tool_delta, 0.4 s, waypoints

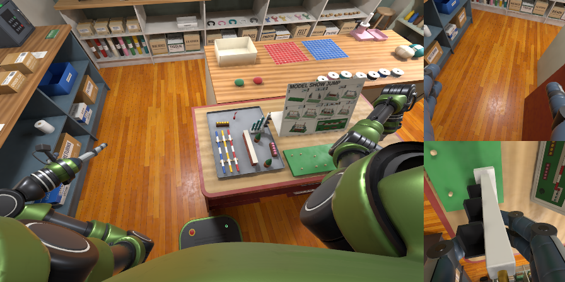R 761 653 428, 23 96 15, -14 -12 98, 0, tips 0 -10 145, 12 7 146, -12 8 146. L -456 496 251, -27 58 77, 95 0 33, 126, tips 0 75 145, 12 -74 147, -12 -74 147. Base. Camera 804, 0 86 51, 100 0 0

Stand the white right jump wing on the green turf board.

R502499520502500500500t500512495i500490496m500487494 L500500500500500500500 B500500500
